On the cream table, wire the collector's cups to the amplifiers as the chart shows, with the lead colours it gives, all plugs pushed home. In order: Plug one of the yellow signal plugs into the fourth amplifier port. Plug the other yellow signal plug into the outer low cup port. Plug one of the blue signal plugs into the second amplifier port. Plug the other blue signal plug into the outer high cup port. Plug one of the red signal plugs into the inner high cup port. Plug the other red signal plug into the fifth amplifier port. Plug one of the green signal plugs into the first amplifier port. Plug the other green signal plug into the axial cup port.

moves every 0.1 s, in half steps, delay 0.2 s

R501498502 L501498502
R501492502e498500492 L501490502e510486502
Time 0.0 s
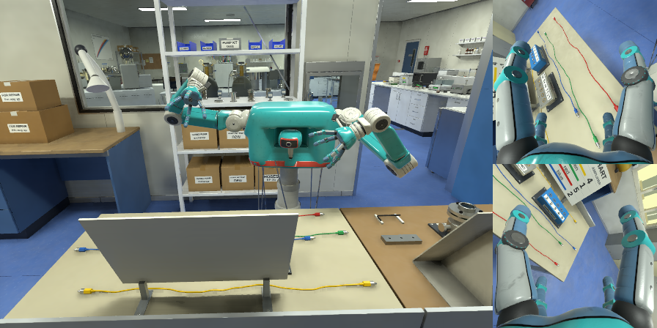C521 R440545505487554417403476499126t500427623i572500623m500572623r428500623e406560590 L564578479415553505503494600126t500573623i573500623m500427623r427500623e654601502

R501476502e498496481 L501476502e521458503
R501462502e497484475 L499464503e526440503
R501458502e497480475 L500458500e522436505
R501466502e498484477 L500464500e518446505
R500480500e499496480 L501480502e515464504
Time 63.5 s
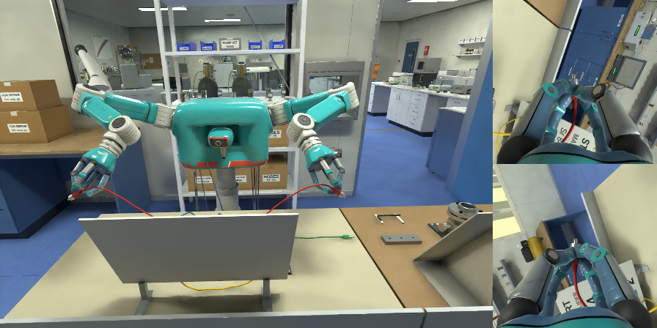C521 R386580405464559427589546494004t500497622i506500623m500515621r486500621e356529493 L553580406530559425589455501003t500501620i506500622m500485621r486500621e587534497

R539504492490496465500r525500482 L418504491493506537500e482514482
R539506499492496464500 L416504496494506538500e483512484
R541508507495496462500i470500474 L417506507496506538500e486518485
R543512519498496463500 L413512518500506538500
R543516530500496464500 L413516527504506536500e496544487
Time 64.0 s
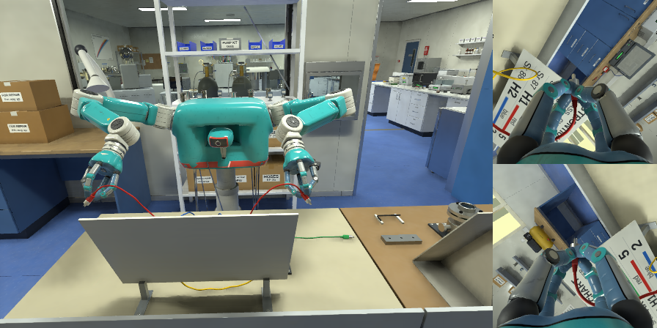C521 R397582403487560421599513494004t500497622i506500623m500515621r486500621e353534493 L530582404505560420599488498003t500501620i506500622m500485621r486500621e582538492

R542520537504494462500 L413520536506506535500e494568483
R540526541507494463500e480510514 L416526538508506534500e495584485
R534534537509496464500e483516511 L426532536510504535500e492588488
R530540530512496465500 L436538529514504533500e488588493
R522552518516496468500 L453548518517504530500e488588499
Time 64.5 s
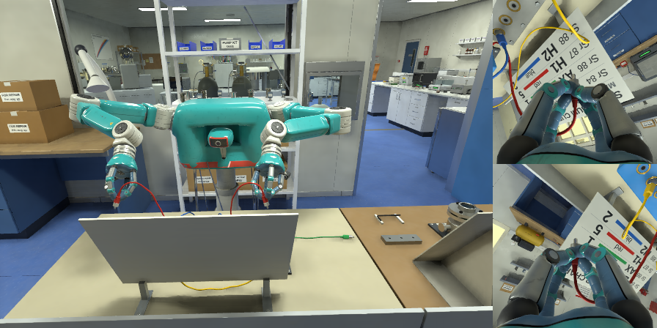C521 R409589412511564424598479497004t500497622i506500623m500515621r486500621e348538496 L506589413480564425597523494003t500501620i506500622m500485621r486500621e580557488

R516564510516496470500 L467556509518504529500e490590507
R511576504518496473500 L479568503518502524500e486594511
R506582499518498478500 L485574501517502521500e480590514
R504578498515500484500 L489572501513502514500e481576516
R504564500509498491500 L494562501508502507500
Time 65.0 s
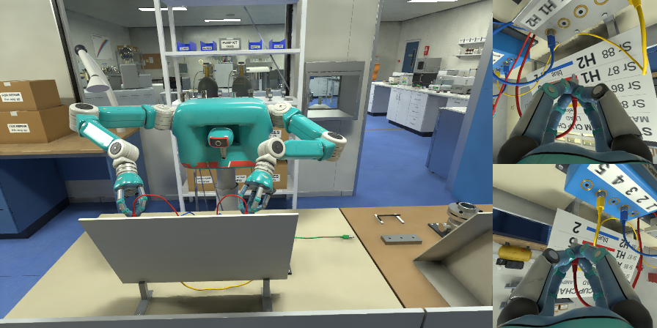C521 R414608414531569435588454493004t500497622i506500623m500515621r486500621e347548495 L496606415462568438588547498003t500501620i506500622m500485621r486500621e576581490

R501542502505498496500 L498542501504500503500
R499524503 L501522502
L499508503
hold
R500496500
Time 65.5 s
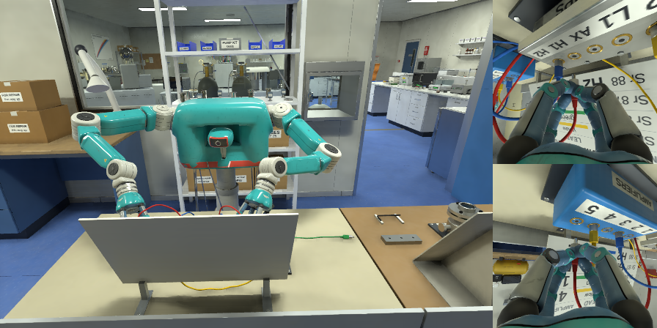C521 R414620415535571439586450492004t500497622i506500623m500515621r486500621e348554494 L495617415459569441587550499003t500501620i506500622m500485621r486500621e574589492

hold
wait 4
L502494504
hold
L499496503
hold
